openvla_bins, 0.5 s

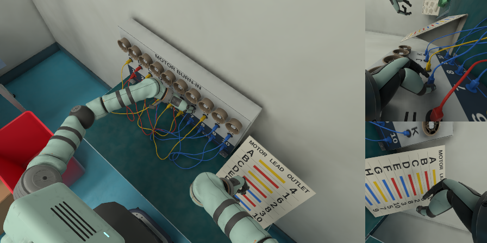R 188 240 753, 39 73 57, 68 -64 35, 12, tips 13 22 104, 13 57 105, 6 36 62. L 34 -54 1026, 56 14 82, -69 -46 55, 12, tips 13 -22 104, 13 -57 105, 6 -37 58. Base. Camera 1075, 4 -45 -89

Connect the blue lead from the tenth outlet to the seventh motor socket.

128 128 128 128 128 128 40 128 128 128 128 128 128 128 128 128 100 134 96 132 114 111 38 128 128 128 128 128 128 127 128 131 128 128 128
